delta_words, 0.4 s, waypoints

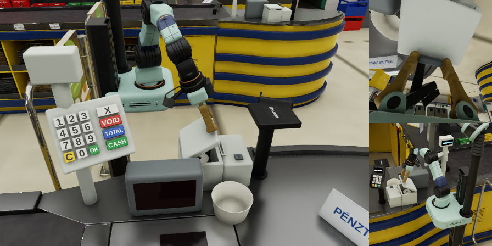R 70 444 682, 37 93 3, -9 0 100, 50. Camera 651, 0 55 83, 100 0 0

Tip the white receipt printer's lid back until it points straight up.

R left 62 up 36 near 6 tipleft 3 close 11
